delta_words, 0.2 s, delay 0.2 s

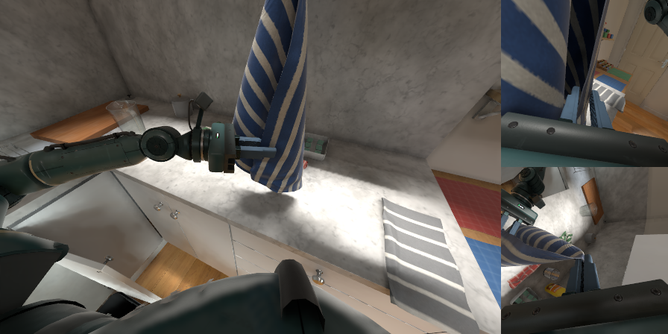R 66 -86 334, -66 55 51, -45 -83 31, 2. L 38 209 291, 98 14 11, 11 0 -99, 18. Base. Head 12 42. Camera 1360, 0 67 74, 100 0 0

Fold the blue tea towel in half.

R right 0 tipaway 0 close 2 L left 8 down 43 near 3 cw 2 B500500500 E501500
